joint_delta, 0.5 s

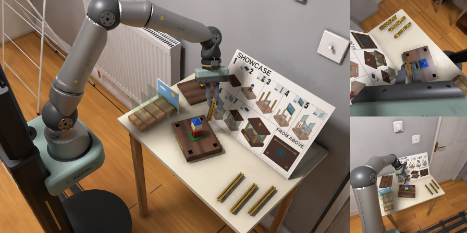R joints 10 28 -16 92 -23 68 -70, 480 -290 988, -27 -41 -87, -83 56 0, 14. Torso joints 452. Camera -221 -863 1850, 46 51 -72, 74 -67 1

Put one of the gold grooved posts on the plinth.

R368513496555355514599486
